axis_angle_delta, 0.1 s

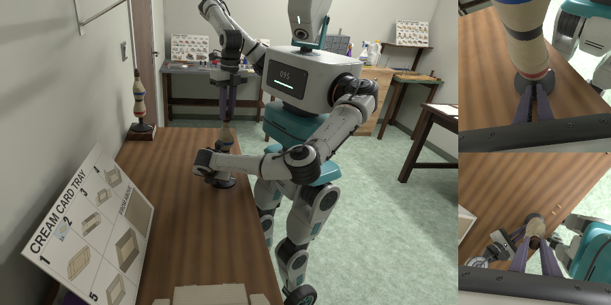R 325 -79 290, 0 0 -100, -99 -11 0, 24. L 356 -50 29, -48 -47 -74, -69 72 0, 10. Base. Camera 821 744 667, -47 -74 -48, -86 50 7

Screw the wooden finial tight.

right gripper: 0.0
left position: 0.0 0.1 -0.5; rotation: 0.50 -0.84 0.21 0.4; gripper: 1.0
base: 0.0 0.0 0.0
